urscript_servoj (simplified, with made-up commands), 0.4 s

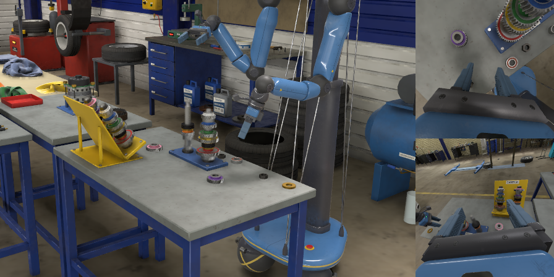R joints 49 3 141 61 -92 148, 459 -356 494, 91 28 -31, 30 -95 0, 94. L joints -5 10 94 13 -87 137, 551 127 170, 26 -25 -93, -75 -66 -4, 50. Torso joints 805. Base. Camera 2038 1685 815, -61 -73 -30, -77 64 1
right: servoj([0.8556, 0.0467, 2.4691, 1.0572, -1.5999, 2.5752])
right: rq_move(0)
left: servoj([-0.0824, 0.1665, 1.6491, 0.2258, -1.5218, 2.3878])
left: rq_move(118)
set_torso([0.805])
set_base([0.000, 0.000, 0.0000])

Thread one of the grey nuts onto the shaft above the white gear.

left: servoj([-0.0086, 0.2227, 1.4052, 0.0804, -1.5290, 2.2594])
set_base([0.000, 0.000, 0.0001])
